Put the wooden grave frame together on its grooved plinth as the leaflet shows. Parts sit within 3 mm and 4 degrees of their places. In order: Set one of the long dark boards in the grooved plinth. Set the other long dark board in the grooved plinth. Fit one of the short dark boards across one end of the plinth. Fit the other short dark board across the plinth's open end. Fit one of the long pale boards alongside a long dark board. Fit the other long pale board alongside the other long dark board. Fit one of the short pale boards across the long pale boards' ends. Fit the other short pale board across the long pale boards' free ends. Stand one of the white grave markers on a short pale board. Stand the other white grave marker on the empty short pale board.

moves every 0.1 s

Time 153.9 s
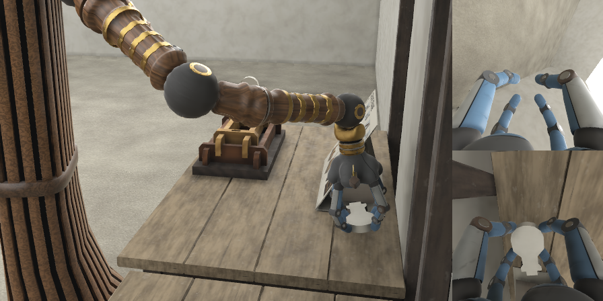C519 R581662585520598496444514581071t500455678i544501677m501547678r454500678e480569535 L443632906519553583419460544051t500535679i536500679m500464679r465500679e367512837

R482470529498487488500i464498483m497460481
R482470529498487488500
R481471529498487488500
R481471529498487488500
R481471529498487488500
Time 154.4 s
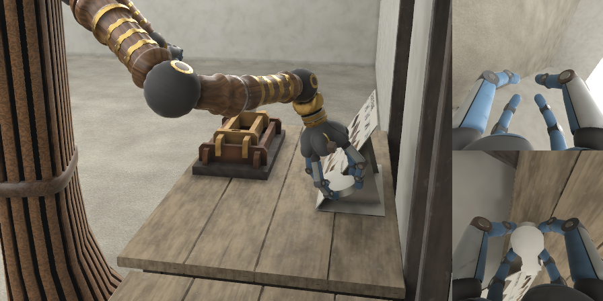C519 R573645602543590499431534564071t500455678i544501677m501546678r454500678e472567527 L444632906519553583420460544051t500535679i536500679m500464679r465500679e367512837

R482471529498487488500
R482473528498487488500
R482474529498487488500
R481475530498486488500
R481477529498487487500
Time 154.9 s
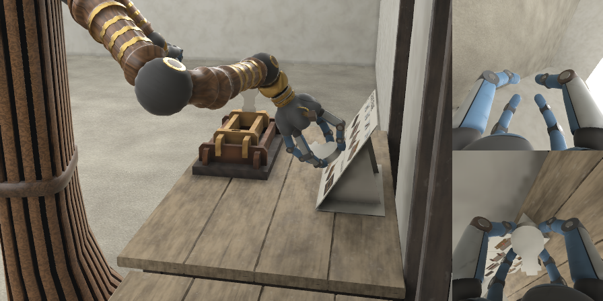C519 R565631618561579506428552545071t500455678i544501677m501546678r454500678e469565524 L444632906519553583420460544051t500535679i536500679m500464679r465500679e367512837

R482479529498487487500m496460481
R482479530498487488500
R481480530498487488500
R481483531498487487500
R482484531498487487500
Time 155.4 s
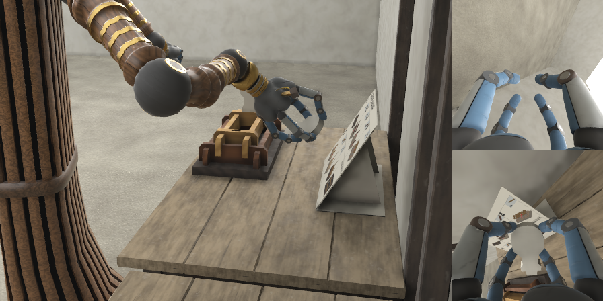C519 R555618638576561521435573522071t500455678i544501677m501546678r454500678e469566525 L444632906519553583420460544051t500535679i536500679m500464679r465500679e367512837

R482486531498487487500e501508505
R481488531498486487500e501509506
R481489531498486488500e502508506
R481489531498487488500e504507507
R481489531498487487500i464497483m495460481r539502481
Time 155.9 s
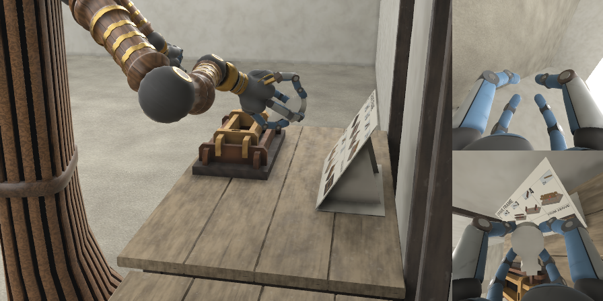C519 R546610657581544538452587502071t500455678i544501677m501546678r454500678e470570528 L444632906519553583420460544051t500535679i536500679m500464679r465500679e367512837

R481491531498487487500
R481491531498487487500
R481491531498487487500
R481493531498486488500
R481493530498486488500e508504510
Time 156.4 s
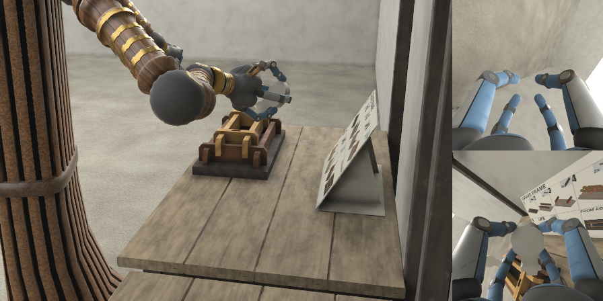C519 R536605676578527556476596488071t500455678i544501677m501546678r454500678e475573533 L444632906519553583420460544051t500535679i536500679m500464679r465500679e367512837

R481493530498487487500
R481494530498487487500
R480495530498486488500
R480496530498486488500
R481497530498487487500
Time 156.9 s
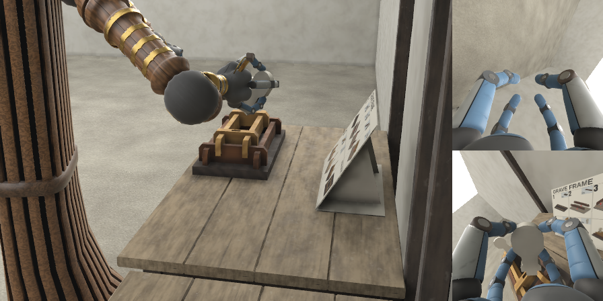C519 R526602695566513574504598479071t500455678i544501677m501546678r454500678e482574540 L444632906519553583420460544051t500535679i536500679m500464679r465500679e367512837

R482498529498487487500
R482500528497487488500
R482502528497487488500
R484506527498486487500t500527488i464496482m494460480r539503480e508506516
R485510525498486487500
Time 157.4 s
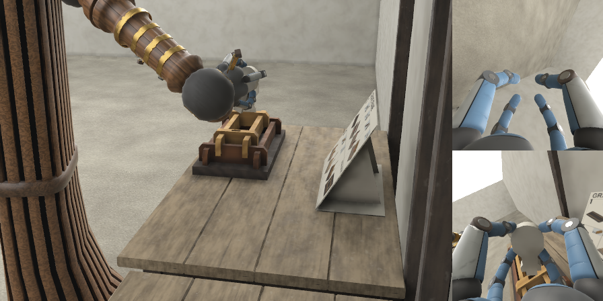C519 R517602711550504587530593478071t500455678i544501677m501546678r454500678e489576550 L444632906519553583420460544051t500535679i536500679m500464679r465500679e367511837

R486515522498487488500
R488520521498487488500
R489524519498487488500
R491525516497489490500
R494523510498493494500
